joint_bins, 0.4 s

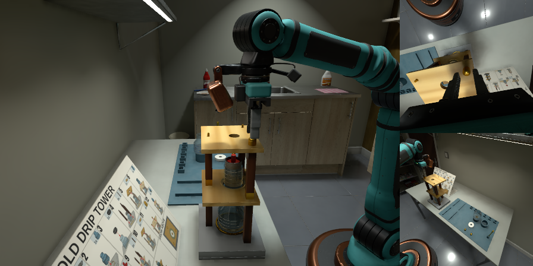R joints -33 5 73 0 103 21, 580 337 367, -1 0 -100, -21 98 0, 30. Camera 586 912 562, 20 -92 -33, -98 -21 -2

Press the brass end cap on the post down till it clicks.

128 128 127 128 129 128 0
